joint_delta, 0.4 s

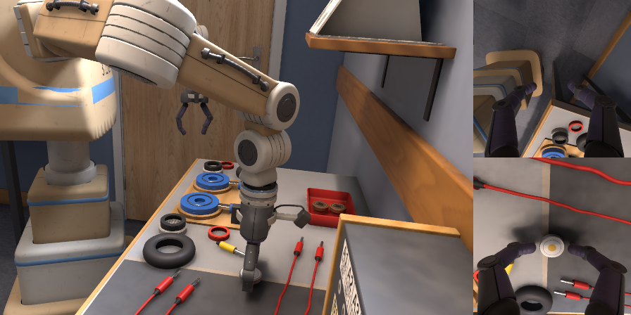R joints 101 68 -123 96 -65 1 -127, 338 -487 4, 0 0 -100, -43 -90 0, 47, tips 0 -32 130, 0 31 131. L joints 109 28 -122 110 -63 6 -11, 371 231 60, 0 0 -100, 100 0 0, 51, tips 0 34 146, 0 -34 147. Torso joints 443. Base. Camera 133 -993 419, 29 89 -34, 96 -29 6

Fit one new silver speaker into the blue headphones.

R500501500500500500499472t500506500i500491499 L500500500499500500500501t500500500i500499500
